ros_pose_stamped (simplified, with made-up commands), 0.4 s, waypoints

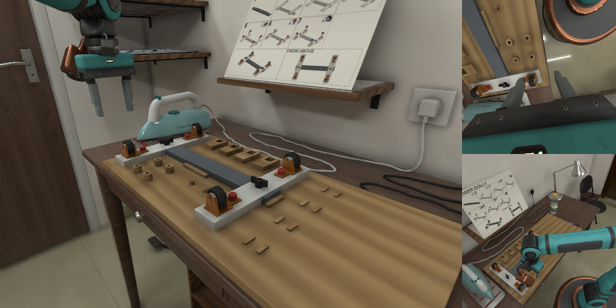R 276 363 948, 0 0 -100, -92 -39 0, 60. Camera 315 -322 1084, 32 87 -38, 94 -35 -2
pose: {position: {x: 0.2755, y: 0.3629, z: 0.9481}, orientation: {x: 0.833, y: -0.554, z: 0.003, w: 0.000}}
gripper: {position: 0.0597}

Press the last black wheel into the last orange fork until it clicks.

finished: true
